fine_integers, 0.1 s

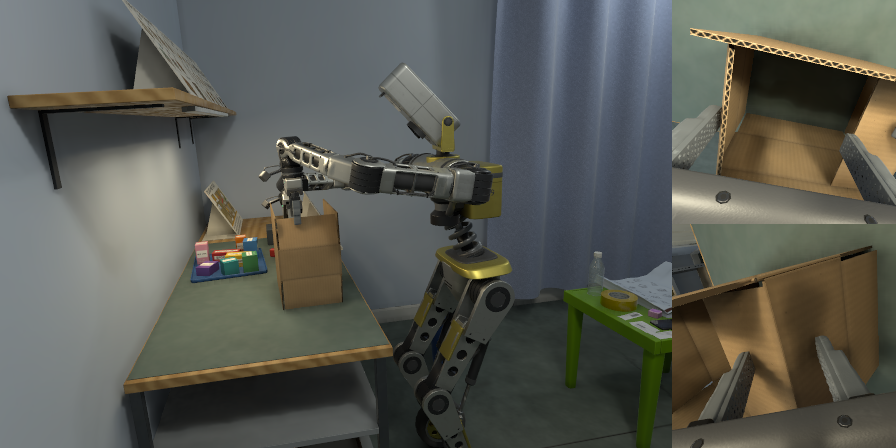R 517 -179 181, 1 71 -70, 0 -70 -71, 57. L 516 0 269, 0 0 -100, 0 -100 0, 110. Base. Camera 618 1327 556, -16 -96 -23, -98 18 -6
51712,-17860,18137,-23517,23,-104,5709,51630,46,26907,-31412,16,69,11000,0,0,0

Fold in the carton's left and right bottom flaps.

51642,-17706,17725,-23574,13,-27,5480,51618,-2742,25455,-31466,64,51,11000,-12,2,-1
